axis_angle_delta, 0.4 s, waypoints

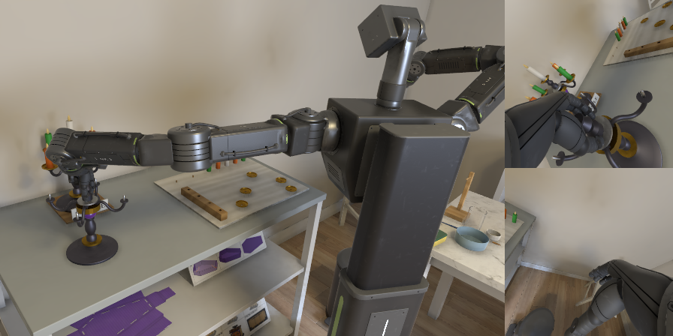R 482 -300 1184, 0 0 -100, 100 0 0, 81, tips 13 -10 103, 18 89 104, 3 90 105, -11 90 102, -24 88 86. L 189 762 1005, 0 0 -100, -100 5 0, 28, tips 15 -19 104, 21 -60 106, 5 -59 105, -8 -34 50, -18 -34 44. Base. Camera -803 594 1543, 87 -25 -42, -24 -97 9

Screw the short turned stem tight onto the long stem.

right position: 0.0 0.0 0.0; rotation: 0.97 0.23 0.00 0.1
left position: 0.0 0.0 0.0; rotation: -0.01 0.01 1.00 30.4; gripper: 2.9; thumb: -0.2 0.0 0.0; index: 0.0 0.1 0.0; middle: 0.0 -0.1 0.0; ring: 0.0 0.0 0.4; little: 0.0 0.1 0.3
